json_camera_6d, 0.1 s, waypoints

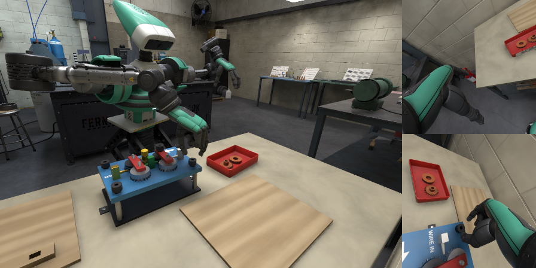R -22 49 557, -3 93 36, 100 6 -6, 17, tips 15 24 124, 15 69 125, 6 43 74, -10 40 66, -21 39 59. L 126 -249 1005, -2 93 36, -84 -21 50, 96, tips 15 12 123, 21 -106 124, 4 -106 125, -13 -107 122, -28 -104 102. Base. Camera 383, 3 -93 -36
{"right": {"position": [-0.022, 0.049, 0.557], "rotation": [0.077, -0.359, 0.930, 0.997, 0.056, -0.061], "gripper": 0.017, "thumb": [0.015, 0.024, 0.124], "index": [0.015, 0.069, 0.125], "middle": [0.006, 0.043, 0.074], "ring": [-0.010, 0.040, 0.066], "little": [-0.021, 0.039, 0.059]}, "left": {"position": [0.126, -0.249, 1.005], "rotation": [-0.538, 0.293, -0.790, -0.842, -0.213, 0.495], "gripper": 0.096, "thumb": [0.015, 0.012, 0.123], "index": [0.021, -0.106, 0.124], "middle": [0.004, -0.106, 0.125], "ring": [-0.013, -0.107, 0.122], "little": [-0.028, -0.104, 0.102]}, "base": [0.000, 0.000, 0.000]}

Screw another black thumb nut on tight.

{"right": {"position": [-0.023, 0.053, 0.559], "rotation": [0.085, -0.362, 0.928, 0.996, 0.062, -0.067], "gripper": 0.017, "thumb": [0.014, 0.024, 0.125], "index": [0.015, 0.069, 0.125], "middle": [0.006, 0.043, 0.075], "ring": [-0.010, 0.040, 0.066], "little": [-0.021, 0.039, 0.059]}, "left": {"position": [0.126, -0.249, 1.005], "rotation": [-0.537, 0.293, -0.791, -0.843, -0.218, 0.492], "gripper": 0.096, "thumb": [0.015, 0.012, 0.123], "index": [0.021, -0.106, 0.124], "middle": [0.004, -0.106, 0.125], "ring": [-0.013, -0.107, 0.122], "little": [-0.028, -0.104, 0.102]}, "base": [0.000, 0.000, 0.000]}
